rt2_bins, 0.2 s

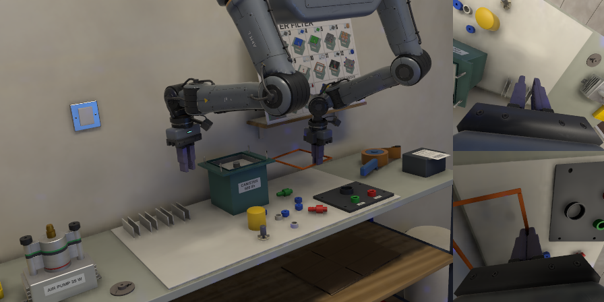R 300 -242 114, 5 1 -100, -99 -15 -5, 6. L 245 305 238, 1 0 -100, -26 97 0, 16. Base. Camera -977 865 651, 84 -48 -27, -52 -85 -9

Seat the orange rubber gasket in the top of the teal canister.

0 120 154 156 129 124 124 255 128 128 128 128 128 128 210 128 128 128
